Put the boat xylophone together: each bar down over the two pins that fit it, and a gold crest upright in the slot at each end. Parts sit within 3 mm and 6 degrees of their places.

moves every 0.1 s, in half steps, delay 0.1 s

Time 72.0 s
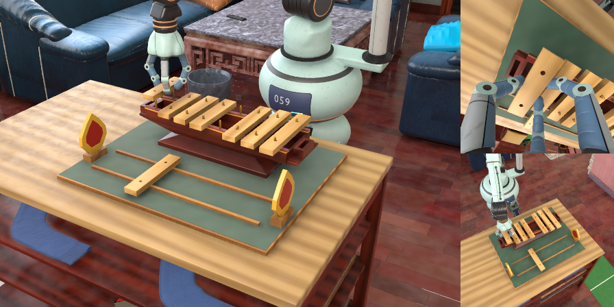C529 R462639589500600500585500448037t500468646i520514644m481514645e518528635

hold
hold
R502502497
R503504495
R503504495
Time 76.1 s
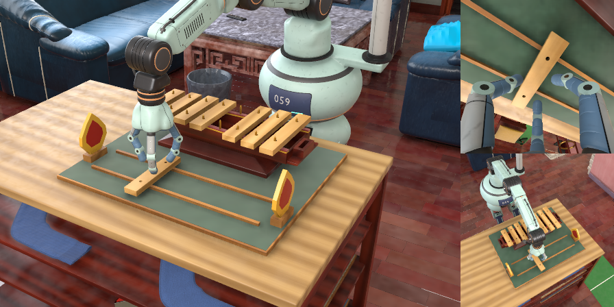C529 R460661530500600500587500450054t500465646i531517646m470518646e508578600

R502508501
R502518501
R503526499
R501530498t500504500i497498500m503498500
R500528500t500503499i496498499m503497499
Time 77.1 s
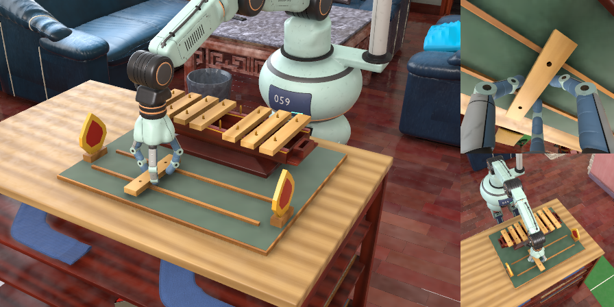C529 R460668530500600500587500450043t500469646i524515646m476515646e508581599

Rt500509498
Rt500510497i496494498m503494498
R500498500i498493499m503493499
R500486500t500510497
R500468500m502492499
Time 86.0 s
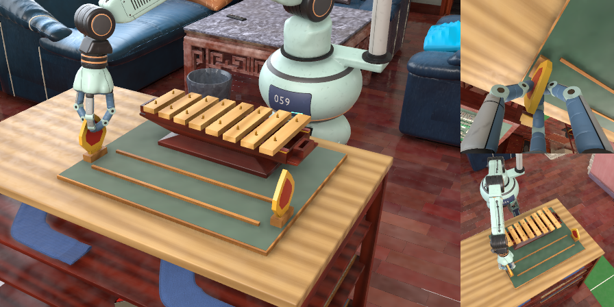C529 R419651557491599485586500449005t500486646i507507643m495507643e492569618

R500426500
R502410504
R513400514502500501500
R526408531501500503500
R546432553501502503500
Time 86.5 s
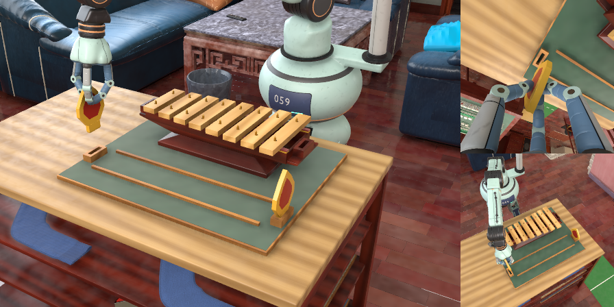C529 R421630559490598486586501449005t500486646i507507643m495507643e497556622

R561460574
R570484583503500502500
R574494588
R574500588502500501500
R571502586
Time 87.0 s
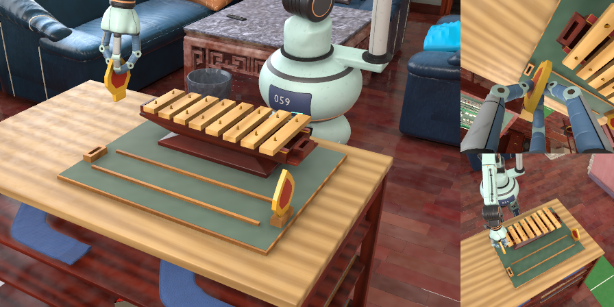C529 R436622577487598487585504448005t500486646i507507643m495507643e511533634

R563512575503500499500
R550524558
R528532532503500499500
R509534512
R502522504m510490493
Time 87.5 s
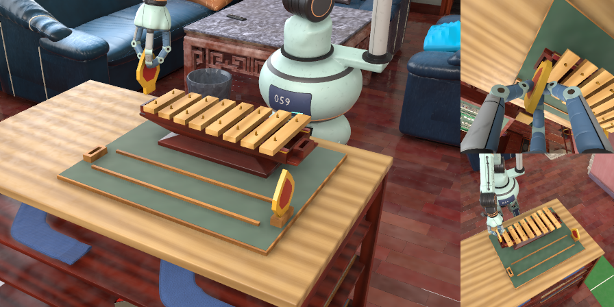C529 R451627595486598487585505448005t500486646i507507643m495507643e522522643

R502508501
R500500500
hold
hold
R499502497500502500500
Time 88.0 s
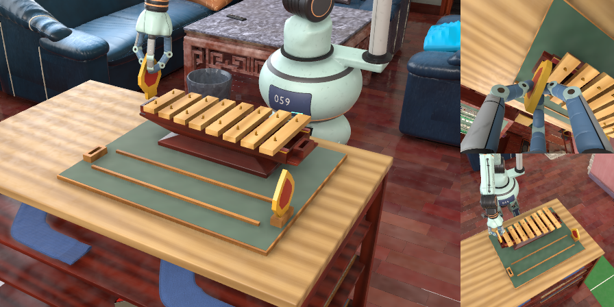C529 R451629595487598488585505448005t500486646i507507643m495507643e522523643

R499506493502504501500
R499506493502504501500
R500506496
R501510498
R500516500
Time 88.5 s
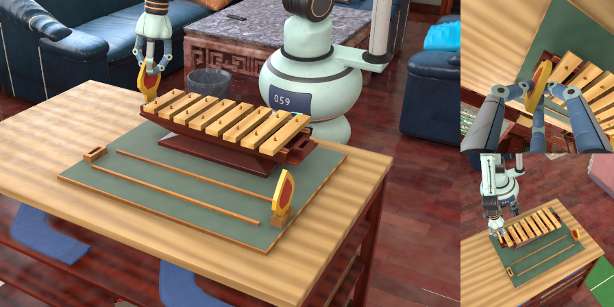C529 R451631594486598489584506446005t500486646i507507643m495507643e521524642

R500518500
R500520500
R500520500
R500518500
R500510500
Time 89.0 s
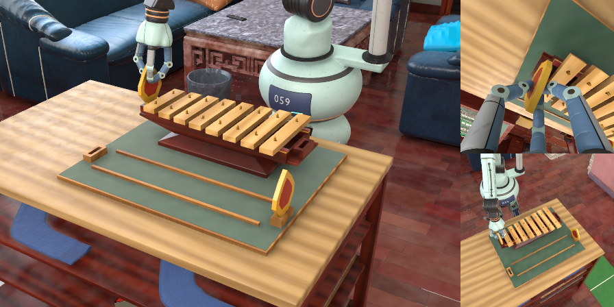C529 R451636594486598489584506446005t500486646i507507643m495507643e519525640

R500504500
hold
hold
Rt500511494i493494495m507492494
Rt500504498i497498498m502497498
Rt500499500i501501500m499501500
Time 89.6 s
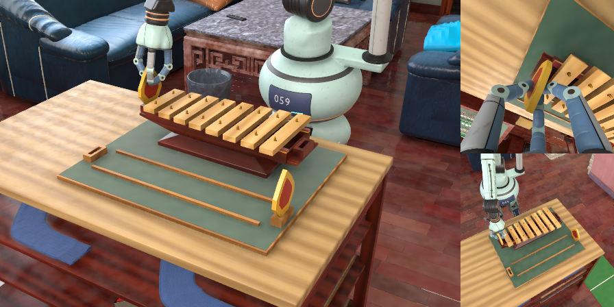C529 R451637594486598489584506446006t500486646i507507643m495507643e519525640

Rt500497500i503502500m497502500
Rt500495500i504502500m496502500
Rt500493500i508503502m490504502
Rt500494500i509503503m489503503
Rt500497500i508502503
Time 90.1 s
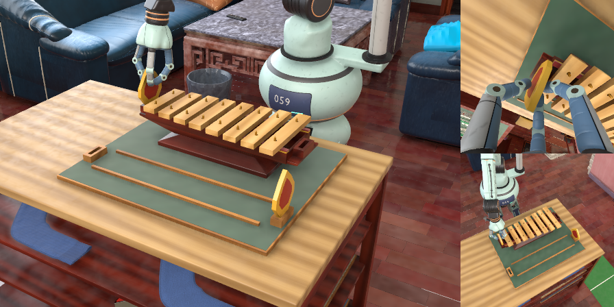C529 R451637594486598489584506446019t500479647i512510644m488510644e519525640

Rm494501502
Ri503501501
R500498500
R500486500
R500468500
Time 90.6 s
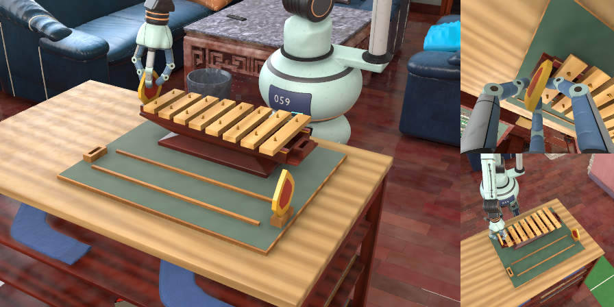C529 R451637594486598489584506446029t500477647i519511646m481511647e519525640

R502442501i501500500
R505424496
R515432481
R529452461
R546476439498500499500
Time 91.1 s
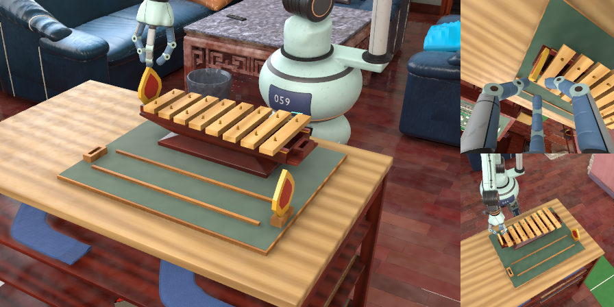C529 R454620590486598489584506446030t500477647i520511646m481511647e526521643

R561492422
R569498415
R570500413498500499500
R567502414497498498500
R566502416
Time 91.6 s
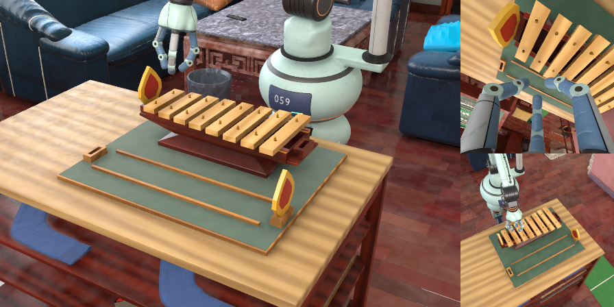C529 R470619570486598488584505446030t500477647i520511646m481511647e530521638

R567500414
R567500414497500498500
R567500414
R567500414497498498500
R568500417
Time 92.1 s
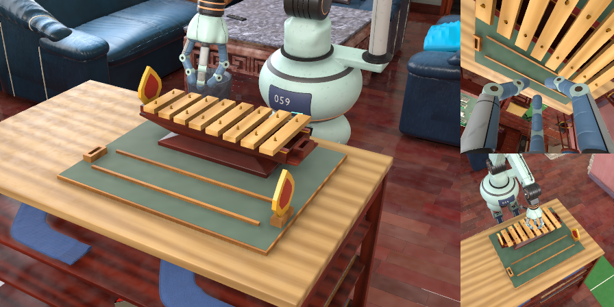C529 R490619544488598486585503447030t500477647i520511646m481511647e534526625

R569500415
R567500414497500498500
R567500414
R566500416496498500500
R567502414
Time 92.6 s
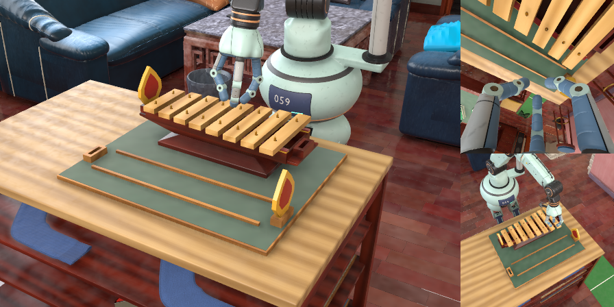C529 R508619521488598484585502448030t500477647i520511646m481511647e539536612

R570502413
R569502415498500499500
R565500417
R560502423
R549516438497500498500
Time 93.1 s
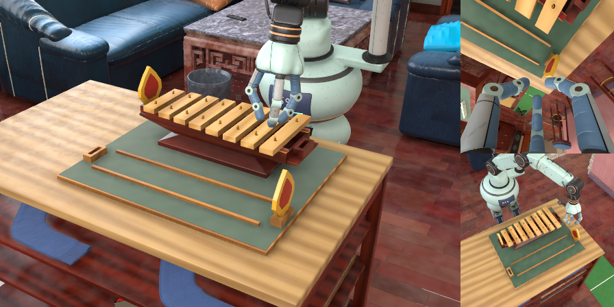C529 R525619500489598484585501448030t500477647i520511646m481511647e544550598

R534532457
R515554478
R505570491
R499562497
R500544500
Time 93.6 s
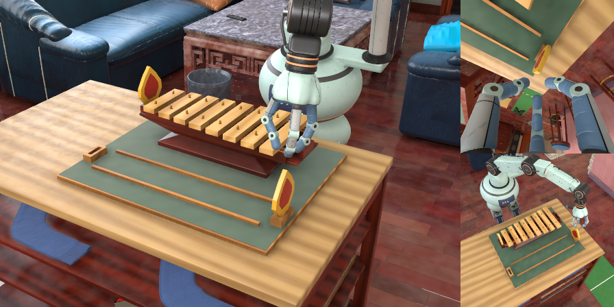C529 R531633492489598483585500448030t500477647i520511646m481511647e547564589

R500520500
hold
hold
R501510503503498499500
R502524504
R502538501503498499500
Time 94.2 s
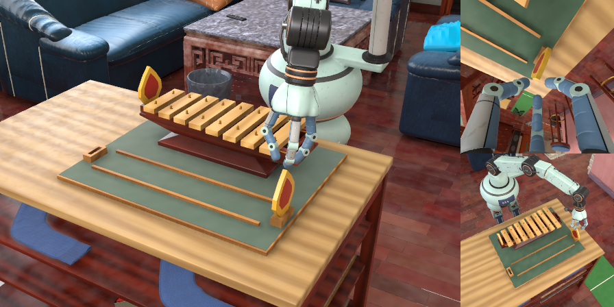C529 R531637493490598483586500448030t500477647i520511646m481511647e547565589

R500548500t500504500i497498500m503498500
R500554500t500504498i495497498m505497497
R500552500t500504500i496498500m504497500
R500542500t500504500i496498500m504498500
R500532500i498499501
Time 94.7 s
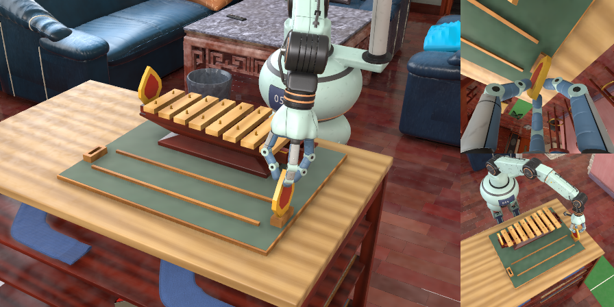C529 R531650493490598484586501449021t500481646i516509646m484509646e547570587

R500516500t500501500i499499500m502499500
Rt500507497i491495496m509495496
Rt500512494i485491491m515491491
R500500500t500515493i482490489m518489489
Rt500514493i489491493m512491492
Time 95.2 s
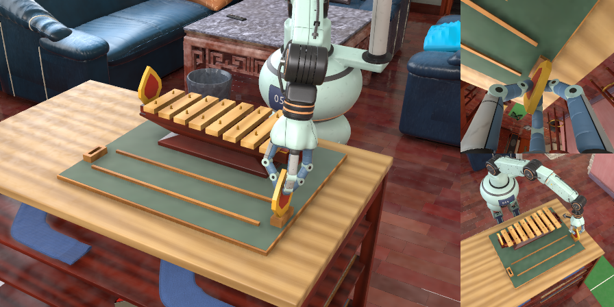C529 R531653493490598484586500449007t500485646i507506643m493506643e547571587

Ri490492494m510491493
hold
R500494500i490492493
R500486500
R500470500
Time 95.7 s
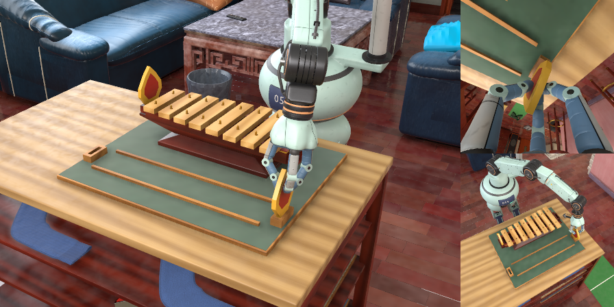C529 R531653493490598484586500449005t500485645i506506643m494506643e547571587

R500454500
R500430500
R501414503
R505404515501500503500
R510408531
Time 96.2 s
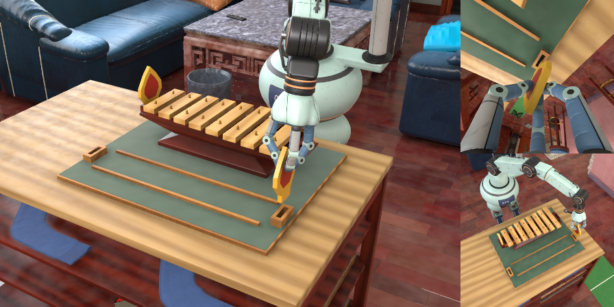C529 R531636493490598484586501449005t500485645i506506643m494506643e548562590

R520428557502502501500
R527456582503502502500
R532478598
R534492602501500503500
R535498605502500504500
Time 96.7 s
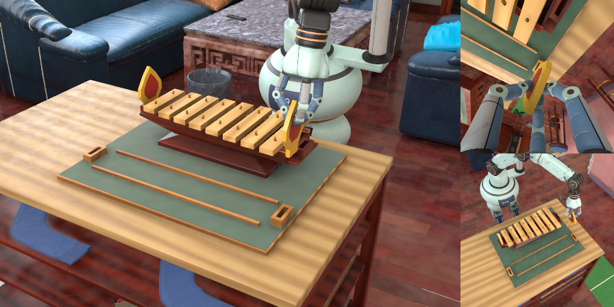C529 R537622510488598485586503448005t500485645i506506643m494506643e550541604

R534502602
R529514586
R522524566503502499500
R511532538
R504532514
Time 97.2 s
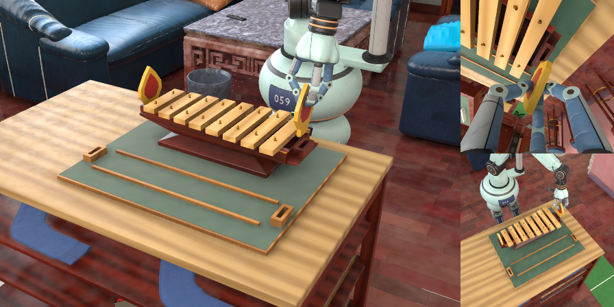C529 R545625535486598485585505448005t500485645i506506643m494506643e554525622

R501522503
hold
hold
hold
R503504502
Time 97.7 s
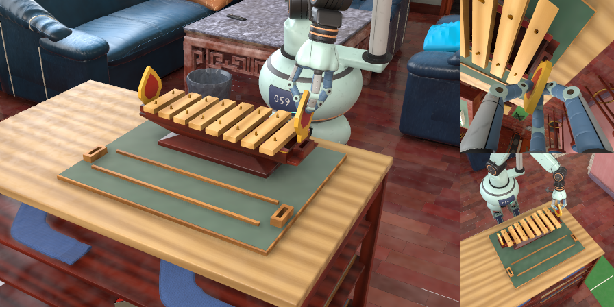C529 R545629536486598486585505448005t500485645i506506643m494506643e554525621

R508506507
R508506507
R504506505
R501514503
R502522501
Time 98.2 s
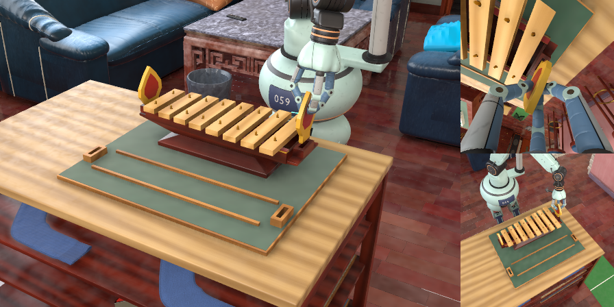C529 R547631538486598486585505448005t500485645i506506643m494506643e554525621

R500524500
R500520500
R500518500
R500518500
R500512500
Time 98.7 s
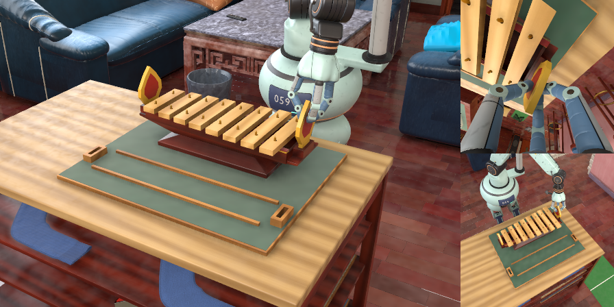C529 R547637538486598486585505448005t500485645i506506643m494506643e554527618

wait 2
Rt500510495i493494495m508493494
Rt500503498i497498498m503498498
Rt500499500i501501500m499501500
Rt500497500i503502500m497502500
Rt500495500i504502500m496502500
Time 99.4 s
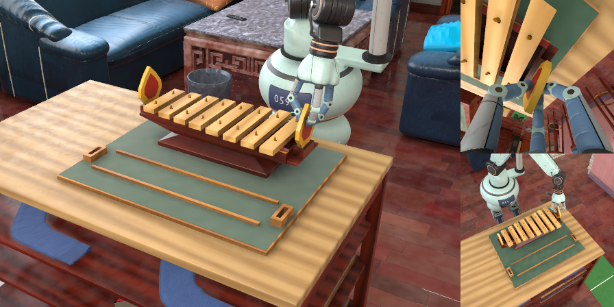C529 R547638538486598486585505448008t500483646i507507643m493507643e554527618

Rt500493500i508503502m491503502
Rt500495501i510503503m490503503
Rt500498501
R500498500t500497501i509503502m492504502
R500486500i506503501m494503501
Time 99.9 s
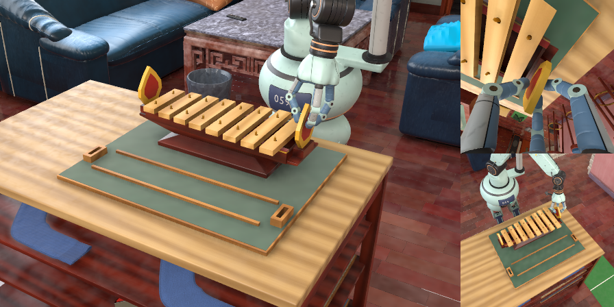C529 R547638538486598486585505448025t500477646i516510645m484510646e554527618

R500470500
R500444500
R500424500t500495500i505503500m495503500
R504410505t500483500i515508500m485508500
R508410514t500483500i515508500m485508500
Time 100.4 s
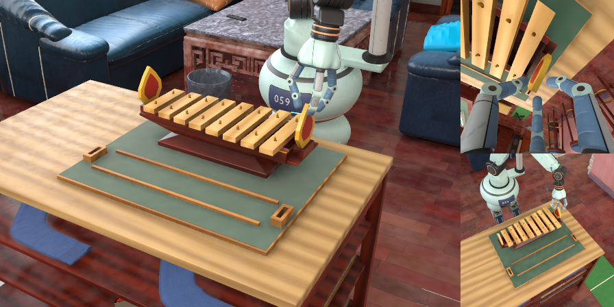C529 R547624538486598486585505448039t500472647i524514646m476514647e554523625

R521426535
R535444556i505503500m495503500
R541460569500500500500
R539470568
R531480550500500500500
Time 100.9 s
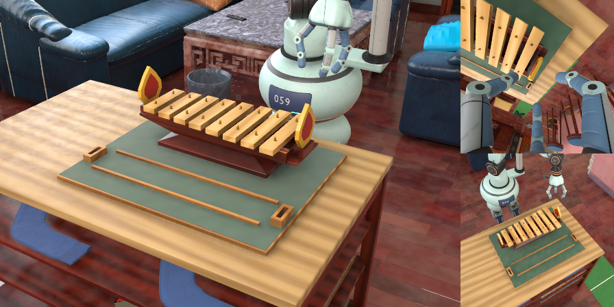C529 R555608551486598485585505448070t500457647i537521646m463521647e556514642

R522488533
R510494515
hold
hold
hold
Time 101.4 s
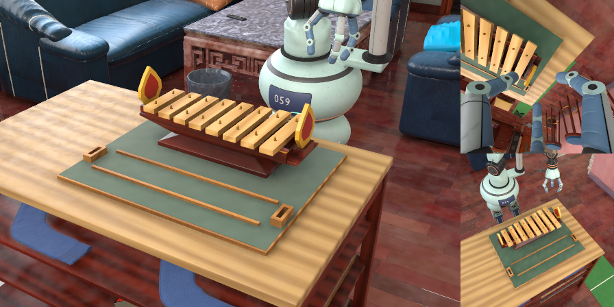C529 R558605557486598485585505448070t500457647i537521646m463521647e556513646

hold
hold
hold
hold
hold
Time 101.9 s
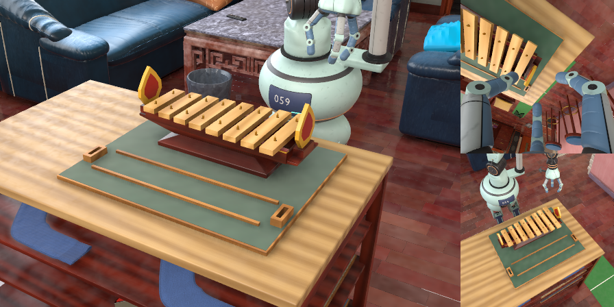C529 R558605557486598486585505448070t500457647i537521646m463521647e556513646

hold
hold
hold
hold
hold
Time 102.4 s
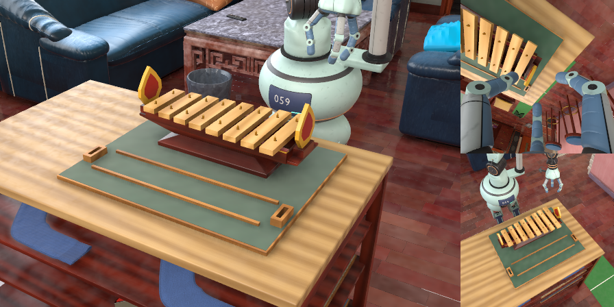C529 R558605557486598486585505448070t500457647i537521646m463521647e556513646

done
